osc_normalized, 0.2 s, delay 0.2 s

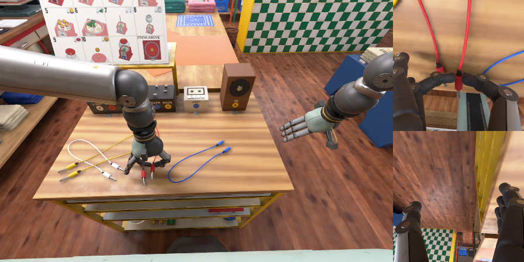R 502 -417 80, 31 -12 -94, 2 99 -12, 126, tips 0 -75 145, 23 74 147, 0 74 147, -23 74 147. L 403 144 31, -12 4 -99, 0 -100 -4, 8, tips 0 14 128, 23 -85 142, 0 -11 130, -23 -85 142. Base. Camera 131 -3 542, 64 -1 -77, -2 -100 0

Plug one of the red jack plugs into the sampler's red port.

[0.000, 0.000, 0.000, 0.000, 0.000, 0.000, -1.00, 0.000, 0.000, 0.000, 0.000, 0.000, 0.000, 0.000, 0.000, 0.000, 0.000, 0.000, 0.000, 0.024, 0.032, 0.078, -0.007, -0.065, 0.199, 1.00, 0.000, -0.028, -0.016, 0.000, 0.009, 0.006, 0.000, 0.041, -0.028, 0.000, 0.009, 0.006, 0.000, 0.000, 0.000]
